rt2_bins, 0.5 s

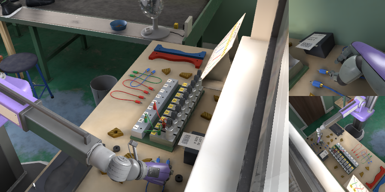R 880 48 50, -6 70 -71, 100 9 0, 8, tips 15 28 122, 15 67 123, 6 36 86, -9 32 78, -18 33 70. Base. Camera 1142 -647 962, -34 71 -61, 92 40 -4

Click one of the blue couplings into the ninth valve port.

0 94 150 114 124 115 137 231 128 128 128 128 128 128 128 128 128 128 128 128 128 128 128 128 128 128
